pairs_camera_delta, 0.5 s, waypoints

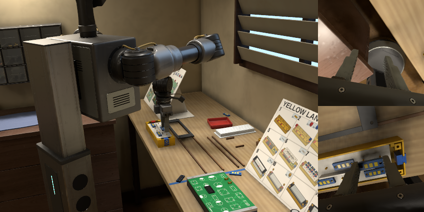R 29 100 1503, 6 95 32, 26 29 -92, 43. L -204 -11 1733, 5 95 32, 81 15 -57, 47. Base. Camera 1415, -6 -95 -32

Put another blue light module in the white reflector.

R: position x=+1 y=+4 z=+0 rotation rx=+0.2 ry=+0.0 rz=+0.0 grip=-10 | L: position x=+0 y=+0 z=-1 | base forward=+0 left=+0 turn_left=+0.0
